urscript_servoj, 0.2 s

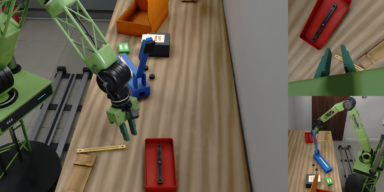R joints 1 27 111 -6 26 12, 820 -31 107, 27 -5 -96, -15 -99 1, 29. Torso joints 541. Base. Camera 1395 -842 1088, -42 66 -62, 85 53 -2
servoj([0.0258, 0.4746, 1.9438, -0.1032, 0.4535, 0.2054])
rq_move(185)
set_torso([0.541])
set_base([0.000, 0.000, 0.0000])

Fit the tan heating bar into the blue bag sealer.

servoj([0.0462, 0.4582, 1.9795, 0.0133, 0.4303, 0.4196])
